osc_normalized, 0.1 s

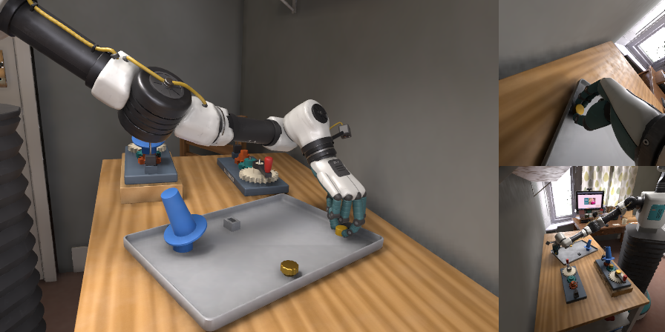R 268 -766 20, 0 0 -100, -60 -80 1, 18, tips 15 30 125, 24 63 126, 7 63 126, -10 40 66, -21 39 59. Base. Camera -465 -768 354, 92 25 -29, 27 -96 4

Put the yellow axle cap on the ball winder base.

[0.000, 0.000, 0.011, 0.000, 0.000, 0.000, 0.96, 0.000, 0.013, -0.006, 0.000, 0.000, 0.000, 0.000, 0.000, 0.000, 0.000, 0.000, 0.000, 0.000, 0.000, 0.000, 0.000, 0.000, 0.000]
